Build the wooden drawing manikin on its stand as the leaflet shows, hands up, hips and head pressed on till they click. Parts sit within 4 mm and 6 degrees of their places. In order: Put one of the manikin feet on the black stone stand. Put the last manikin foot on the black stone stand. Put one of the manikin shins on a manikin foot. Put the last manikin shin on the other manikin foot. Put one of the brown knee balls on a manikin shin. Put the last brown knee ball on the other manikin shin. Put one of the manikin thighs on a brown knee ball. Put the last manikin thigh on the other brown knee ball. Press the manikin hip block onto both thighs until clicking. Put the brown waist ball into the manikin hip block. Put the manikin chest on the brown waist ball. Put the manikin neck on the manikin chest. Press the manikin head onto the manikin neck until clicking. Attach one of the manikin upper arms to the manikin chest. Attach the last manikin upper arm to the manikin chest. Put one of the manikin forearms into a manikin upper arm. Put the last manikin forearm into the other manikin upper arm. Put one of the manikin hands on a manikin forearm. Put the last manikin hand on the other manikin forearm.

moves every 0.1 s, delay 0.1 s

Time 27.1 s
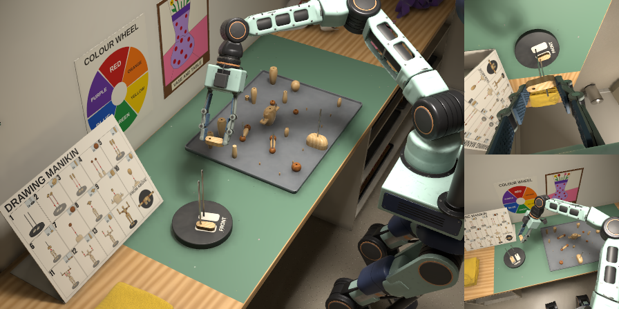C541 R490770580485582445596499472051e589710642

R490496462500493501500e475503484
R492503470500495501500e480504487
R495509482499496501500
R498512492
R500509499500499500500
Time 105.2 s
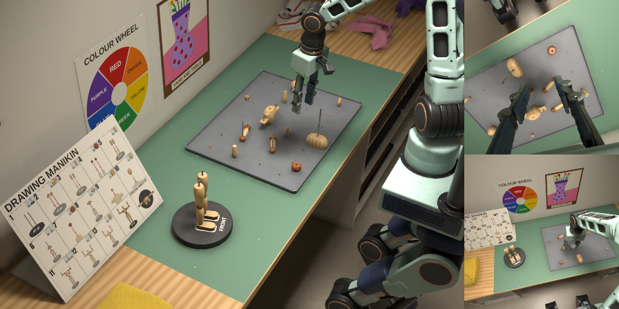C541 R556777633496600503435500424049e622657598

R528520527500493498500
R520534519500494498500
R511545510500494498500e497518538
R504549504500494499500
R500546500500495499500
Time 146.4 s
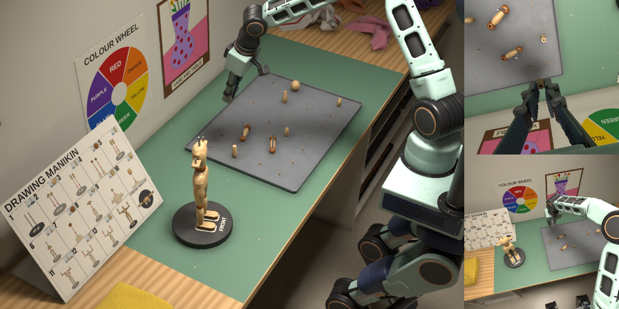C541 R499776638476596515452502412013e596675619

R487472446499493500500
R487472446500492500500
R486472446500492500500e496493483
R487472446499493500500
R487471447499493500500
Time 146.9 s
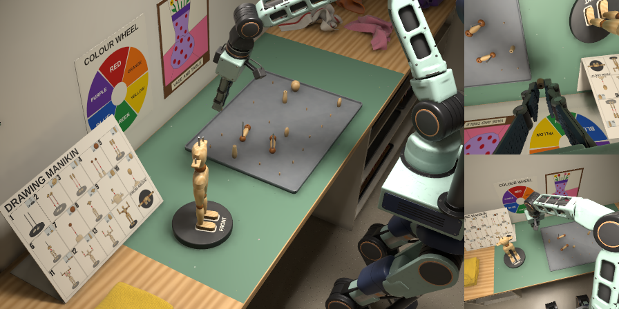C541 R492761608474596511465501406013e595668607

R487472446500493500500
R487473446500494500500
R487473447500495500500e487501485
R488473449500495500500
R489476454500495500500
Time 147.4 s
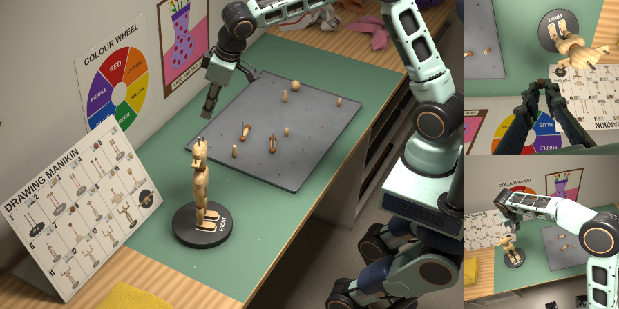C541 R486745578473596508476501403013e590666597

R490480459499496500500
R492488466499498500500
R493496472500498500500
R496505483
R498510493
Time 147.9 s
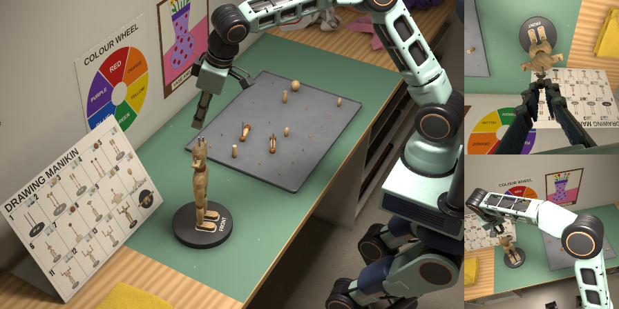C541 R482738559473596506482501402013e582668589

R499508499499499501500
hold
hold
hold
hold
R500502500
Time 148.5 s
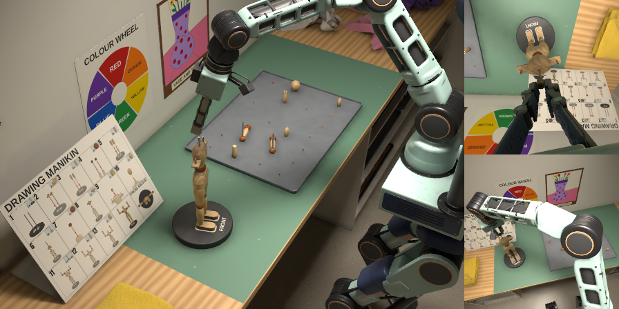C541 R482741558472596505482501402013e582669589

R500504500
R500505500
R500505500
R500505500
R500505499
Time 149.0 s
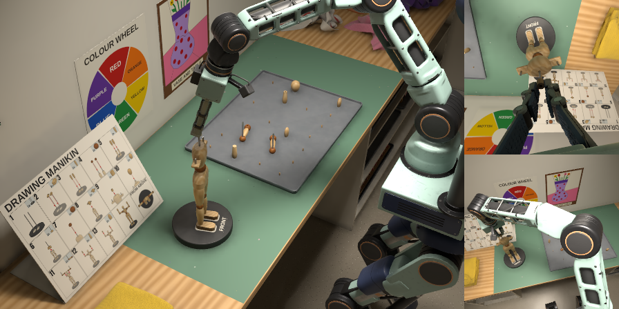C541 R482743558472596506482501402013e582669589

R500504500
R500504500
R500505500
R500505500
hold
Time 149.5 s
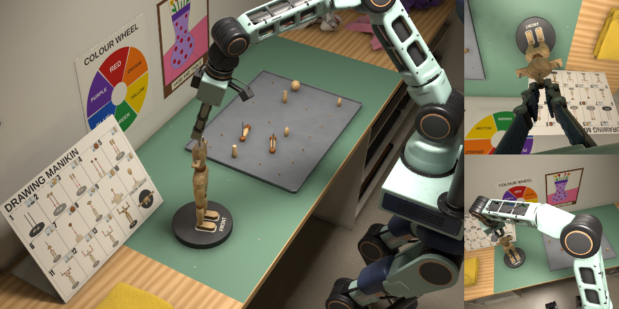C541 R482745558472596506482501402013e581669589

hold
hold
R500507500
R500513500
R500513499e497504503
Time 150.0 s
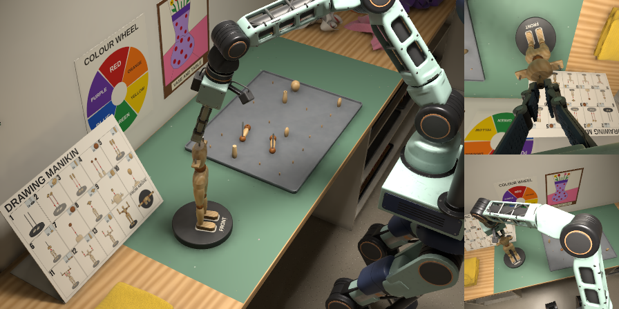C541 R482748558472596506482501402013e581669589

R500510499e497503503
Re498501501
hold
hold
R500500500500500500510
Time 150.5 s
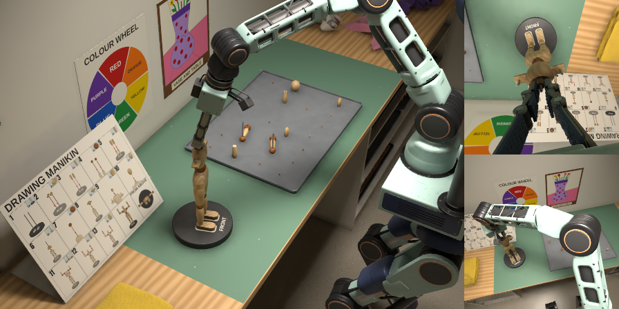C541 R482751558472596506482501402013e580670590

R500500500500500500506
hold
hold
hold
hold
R508492498
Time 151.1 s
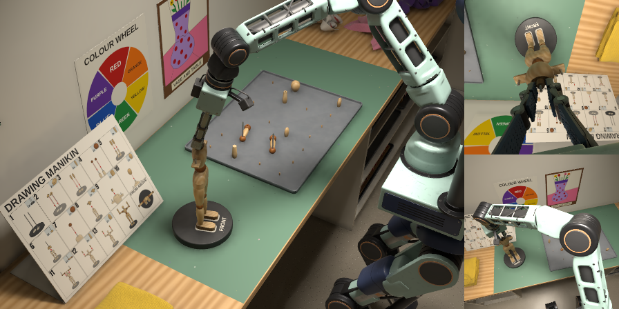C541 R482751558472596506482501402019e580670590

R517485498
R521483501
R520488507
R519499521500501499500
R519509533500502499500
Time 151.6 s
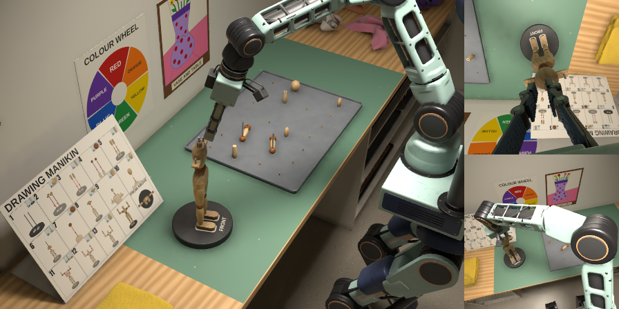C541 R491745560472596506482501402019e589665590

R520517544500502499500e521494514
R522521551500502498500e521496517
R523521554500503498500e521497515
R523521554500503499527
R523522554500503499500
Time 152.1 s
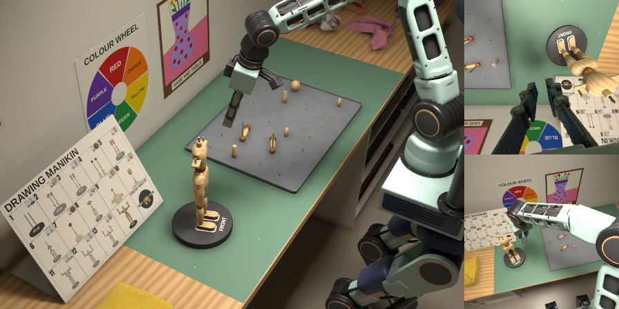C541 R502755586474596507478501403019e601661596

R524522555499504498500
R524522556500504498500
R524522555500504498500
R524522554500504498500e510507522
R525523555500504498500e510509525
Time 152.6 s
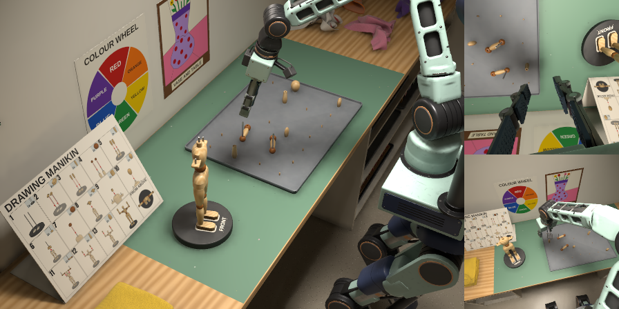C541 R514768616477597507471501404046e609662605

R524522555500504498500
R524522555500505498500
R523521554500505499500
R524522555500504499500
R524522556500504498500e509519528
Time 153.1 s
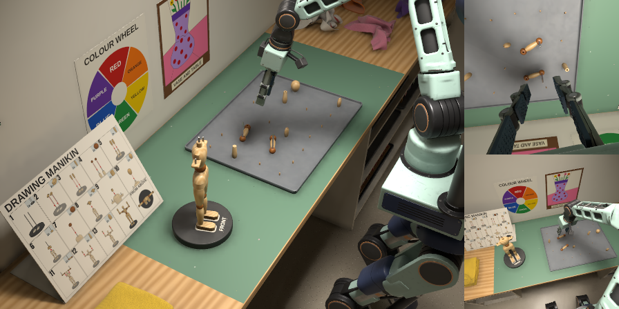C541 R527780647481598508464500407046e614668618

R523522554500504498500
R523521554500504499500
R524521554500504499500
R524522555500504499500
R524522555500504499500e507528526
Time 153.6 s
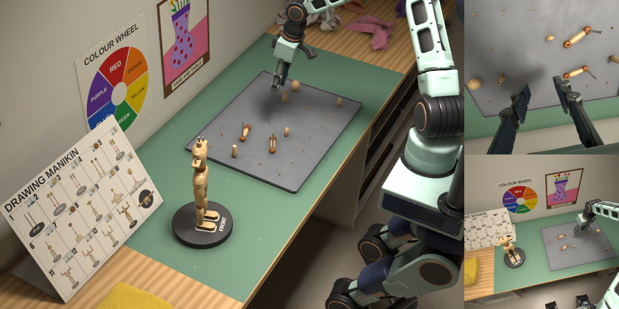C541 R540792677484599507457500410046e618679633

R524522555500504499500e507530525
R523521554501503499500e505531523
R522520551501503499500
R520519546
R516516539501502499500
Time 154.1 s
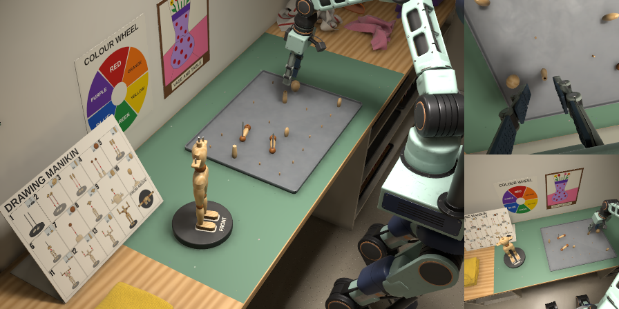C541 R552804707487599507452500412046e621697647

R513513533
R509509524501501500500
R507506517
R504503509
hold
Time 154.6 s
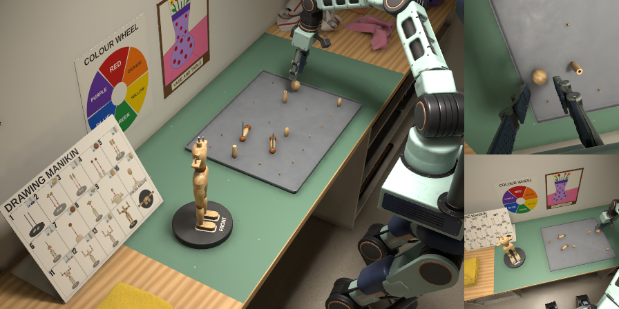C541 R558809721488599507450500413046e620709653

hold
hold
R499509500500500499500
R499519500
R499525500
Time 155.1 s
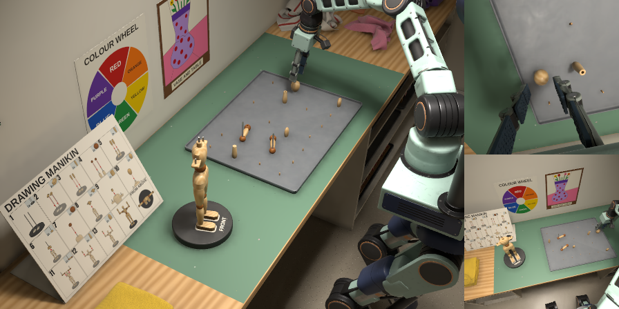C541 R557812721488599508450501413046e619710653

R500523500
R499518500500500500500
R499513500
R500507500e502507503
Re503504502
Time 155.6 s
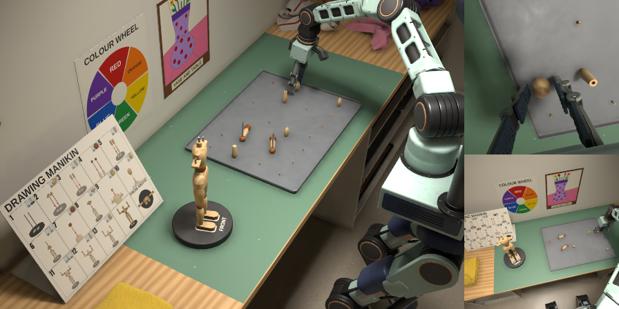C541 R557822721489599507450501413046e617716655

hold
R500499500500500500460
R500500500500500500460
R500500500500500500460
R500500500500500500460
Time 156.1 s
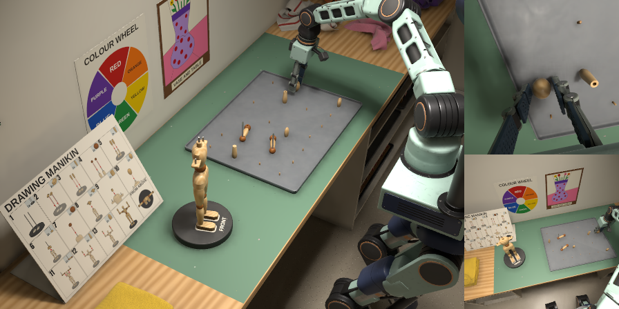C541 R557822721489599507450501413035e618717655

hold
hold
hold
hold
R500490500
R499480498
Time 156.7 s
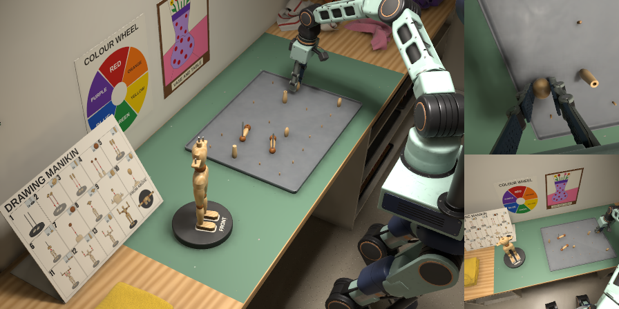C541 R557822721489599507450501413029e618717655

R496470490
R491466481499499500500
R483466466499498500500
R477470454500498500500
R474473447500497499500e496463480
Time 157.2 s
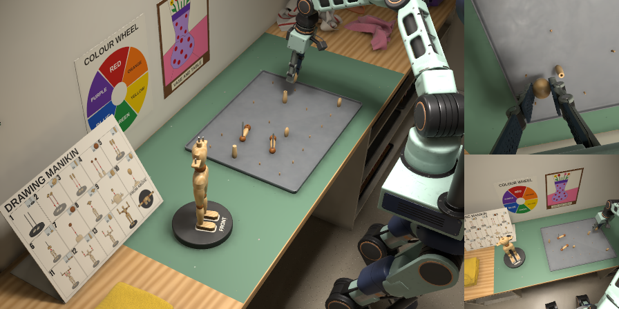C541 R552805710488599507452501413029e619703650

R474474446499497499500
R474474446498497500500
R474474447499497500500
R474474447499496500500
R474474446499496500500e492479478
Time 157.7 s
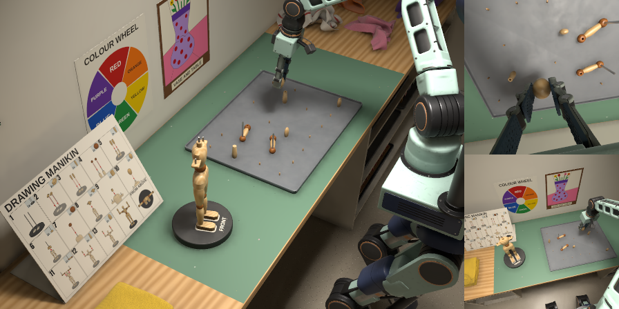C541 R538791680488599508457502410029e616684637

R474474446499496500500
R473474446499496500500
R473474447499496499500
R474474447499496499500
R474474447499496500500e490488480
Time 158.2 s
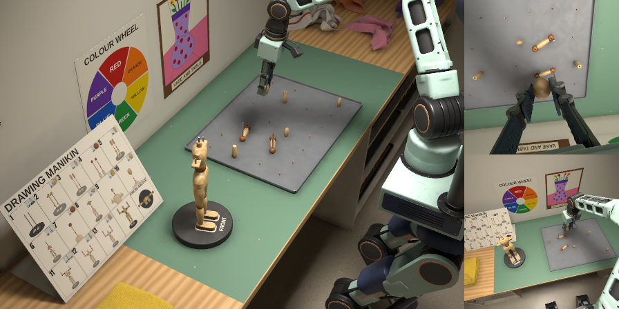C541 R525776650488599506463502407029e610672623

R474474446499496500500e490490482
R474474447500496500500e488492481
R474474446500496500500e487494481
R474474446499496500500
R474475448499496500500
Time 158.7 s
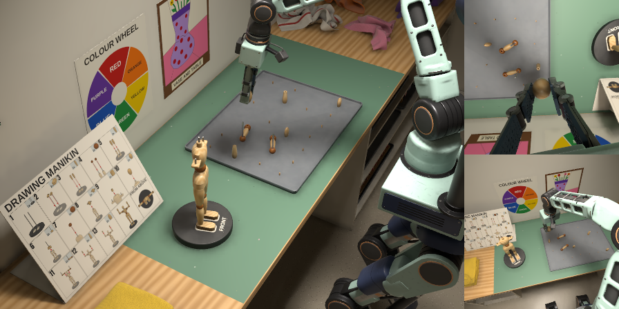C541 R511762620488599505470502405029e604667612

R474475448500496500500
R474474446500497500500
R474474446500497500500e478503486
R474475447499497500500e476506487
R474475448499497501500e474508484
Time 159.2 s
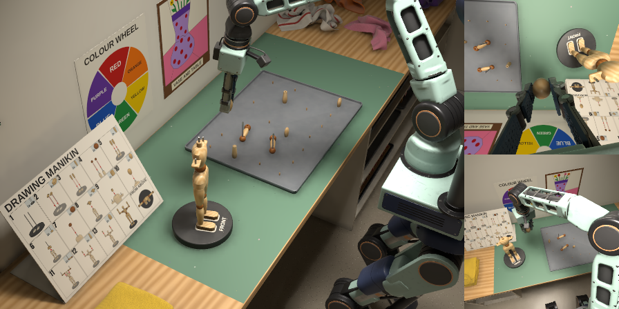C541 R497748591488599505477502403029e593667602

R475476448500497500500e472510481
R477477452500497500500e472510479
R479481458e475511479
R482488465500499501500e478511482
R486496471500499501500
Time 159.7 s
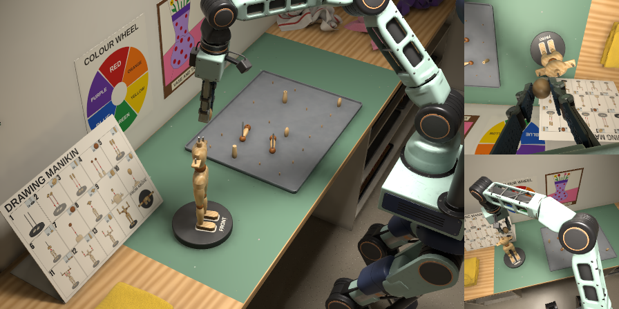C541 R485735564488599504481501402029e578672591

R491505482
R496511492
R499508498
hold
R500500501500499500500
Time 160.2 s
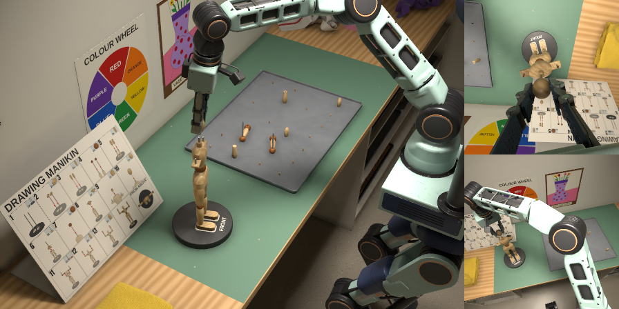C541 R482738558487599504481501402029e573675587

hold
hold
hold
R500502499
R500504499
R500506500
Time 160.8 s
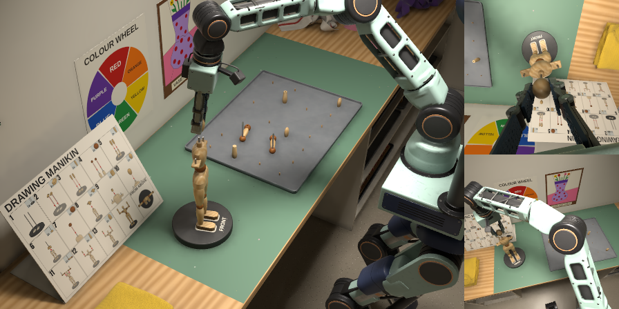C541 R482738558487599504482501402029e573675587

R500506501
R500505500
R500505500499500500500
R500505500
R500505500
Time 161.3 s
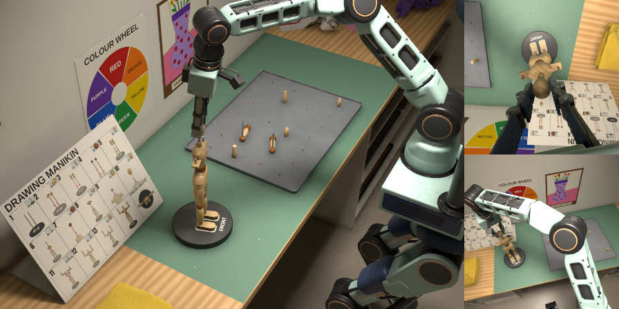C541 R482741558487599503482501402029e573676588

R501505500
R500505500
R500503500
hold
hold
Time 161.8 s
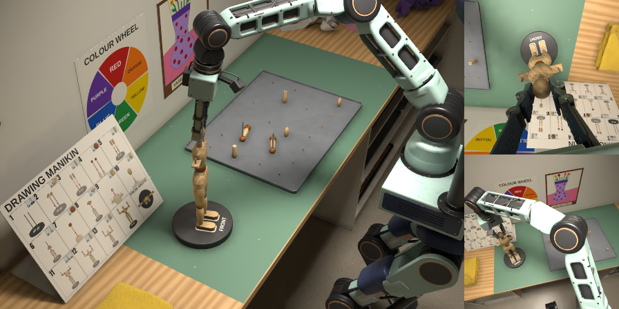C541 R482744558487599503482501402029e573676588

hold
R500501500
R500503500
R500505500
R500506500
R500506500
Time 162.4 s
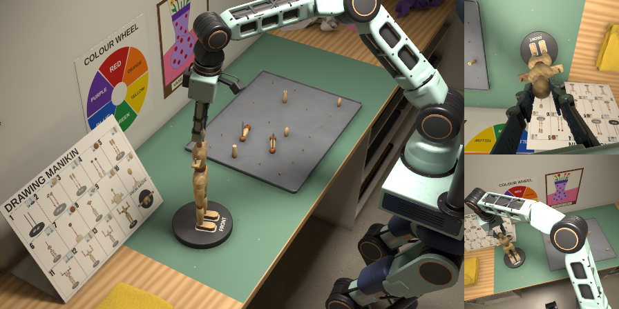C541 R482745558487599503482501402029e573676589

R500507500
R500509500
R500511500
R500514500
R500515500
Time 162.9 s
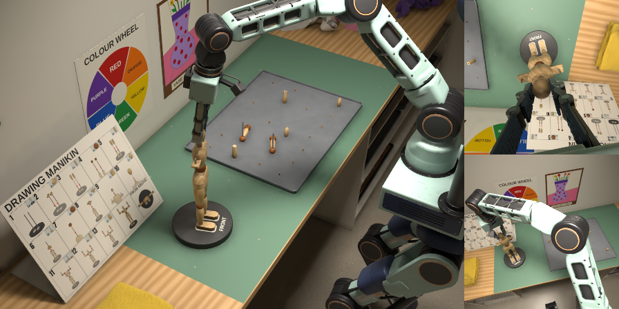C541 R482746558486599503482500402029e573675589

R500517500
R500517500
R499516500
hold
hold
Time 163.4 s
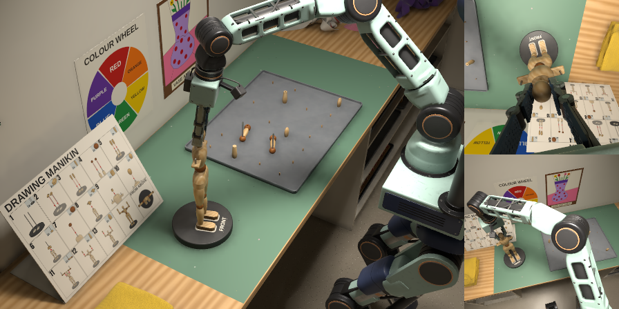C541 R482748558486599503482500402030e573676589

hold
R500506500
R500501500
R500499500
hold
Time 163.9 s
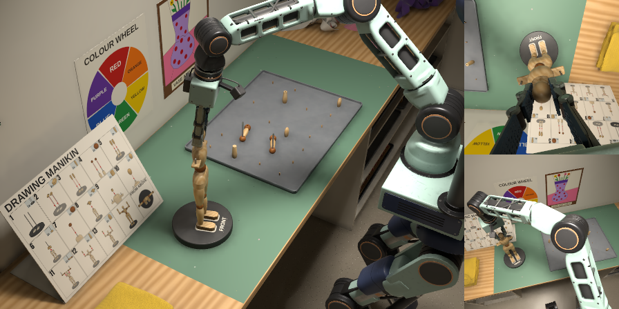C541 R482748558487599503482500402029e573676589

R500498500
hold
hold
R500499500500500500514
R500500500
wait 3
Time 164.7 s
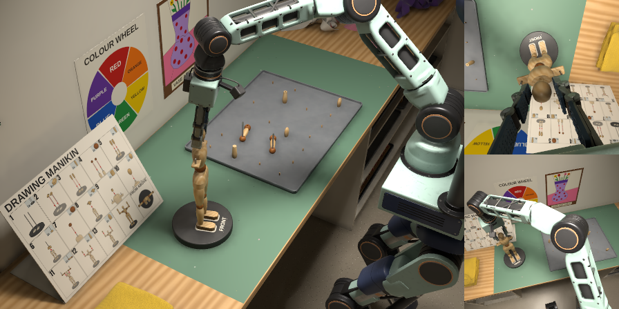C541 R482748558487599503482500402043e573676589

hold
hold
R511497498
R522494497e518486505
R529494500500501500500e525483506
R530499508500503500500e528482506
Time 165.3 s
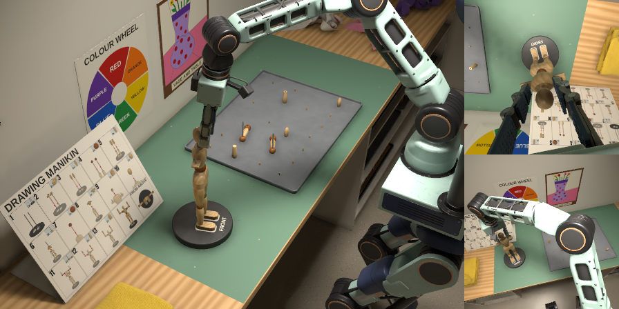C541 R488747557487599503482500402043e577673590

R525508523500506499500
R518516538499510499500
R513524549499515498500
R511527553499519498494
R510529555499522498500
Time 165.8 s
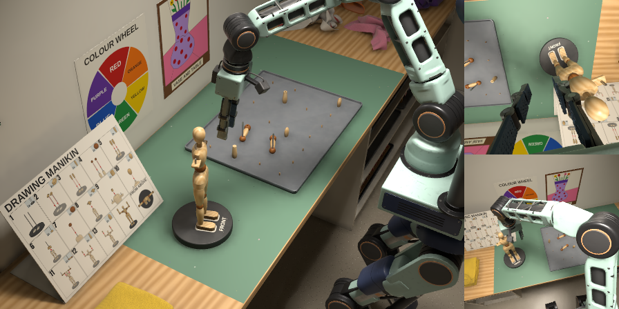C541 R499755575489599505463500407043e589666595

R510529555499524498500e502506517
R511529555499525498500e501508518
R511528556499526498500e499508517
R511528555499527498500e497509517
R510529556499528499500e496512518
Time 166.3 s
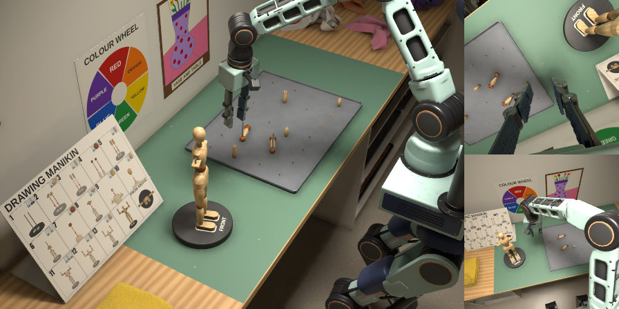C541 R504770606495600506425500434037e590669604

R510529555499528499500e496514519
R510528555499528499500e495516520
R510528554499527500500
R511529555499526500500
R510530553499524500500
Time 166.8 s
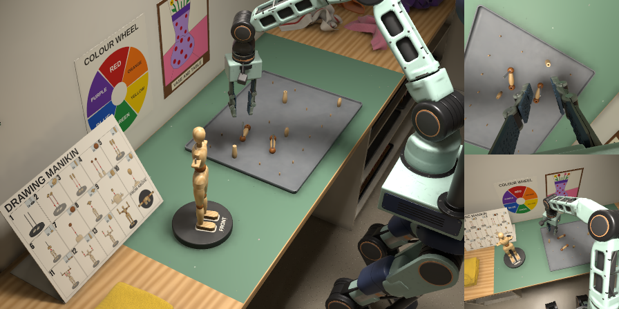C541 R509787637500600504402500482037e587678615

R509532552499523500500
R509534546499519500500
R507535539499516501500e496527522
R505533528500513501500e497524518
R504531519500509501500
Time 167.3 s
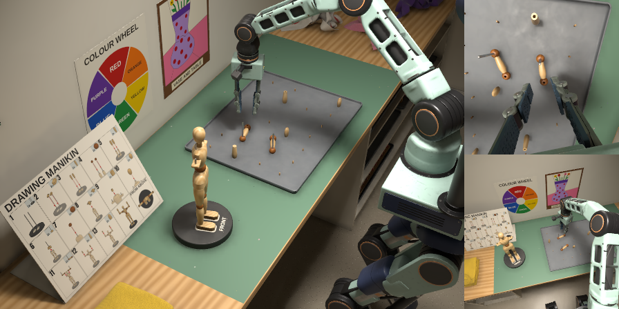C541 R514805662501600500402501520037e584692628

R501525508501506501500
R500519503501504500500
R500510500
hold
hold
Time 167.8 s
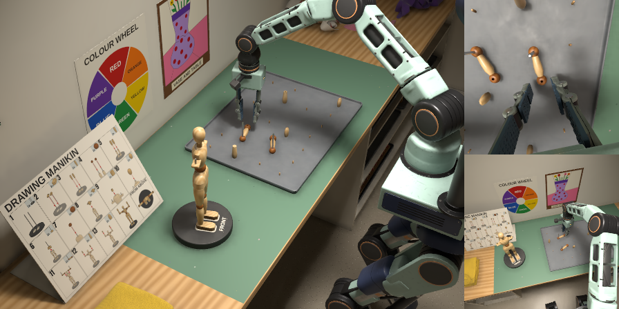C541 R514815666501600501404501528037e581700632

hold
R499508500
R499516500500501500500
R500519500
R500518500
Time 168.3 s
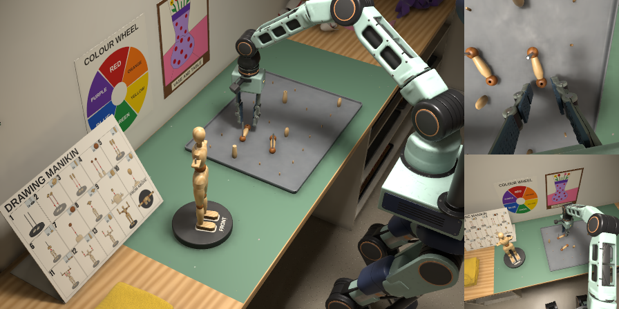C541 R514820666501600501404501529037e580702632

R500514500
R500510500
R500505500
hold
R500500500
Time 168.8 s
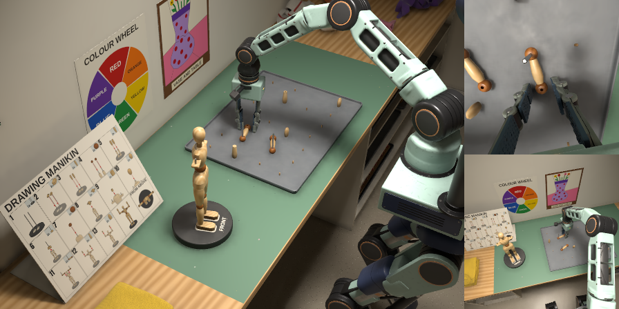C541 R514825666501600501404500529037e579705633

R500499500500500500463
hold
R500500500
hold
hold
hold
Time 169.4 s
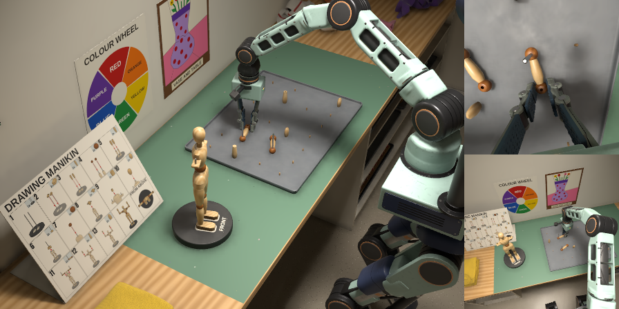C541 R514825666501600501404500529021e579705633

hold
hold
R500491500
R500480499
R498469492
R497464482499499500500e509475490
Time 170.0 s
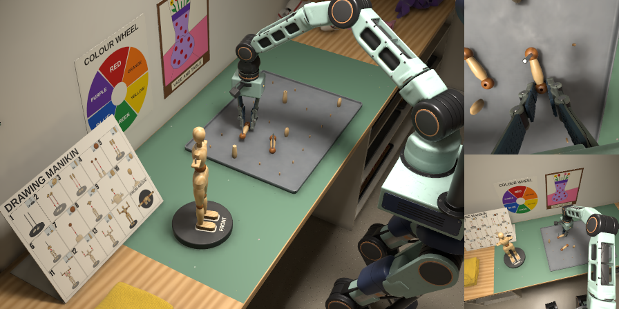C541 R514821666500600501404500529021e579703632

R495460467e508470484
R494461456e506467477
R492462450500499500500e504468473
R492463448
R492463448499499499500
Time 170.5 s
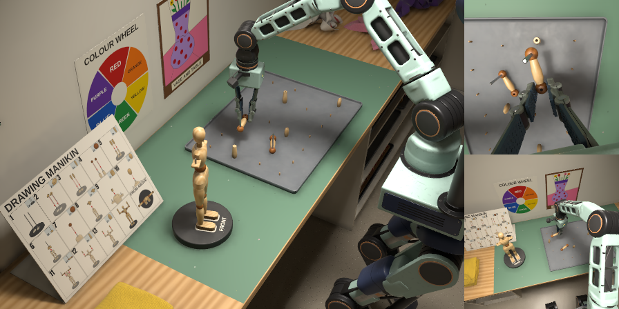C541 R511800646499600501404499527021e584686621

R492463448499499499500
R492464448499498500500
R492464448
R491463448499498500500e505484477
R491463447e504487478
